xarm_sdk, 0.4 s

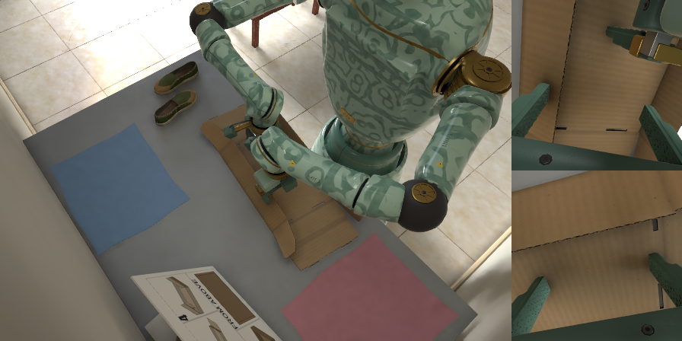R 437 -40 15, 0 0 -100, -10 -99 0, 110. L 464 91 49, -24 2 -97, -97 9 24, 100. Base. Camera 830 430 926, -33 -41 -85, -80 60 2
right.set_servo_cartesian([436.5, -39.7, 14.8, 179.9, 0.2, -5.9])
right.set_gripper_position(848)
left.set_servo_cartesian([464.0, 90.8, 49.4, 166.3, -0.1, -95.2])
left.set_gripper_position(773)
base.move(0.0, 0.0, 0.0)

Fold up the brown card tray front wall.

right.set_servo_cartesian([435.0, -41.2, 2.3, 179.0, 1.0, -5.9])
right.set_gripper_position(850)
left.set_servo_cartesian([468.0, 88.8, 50.6, 164.7, -0.2, -95.4])
left.set_gripper_position(772)
base.move(0.2, 0.0, 0.0)
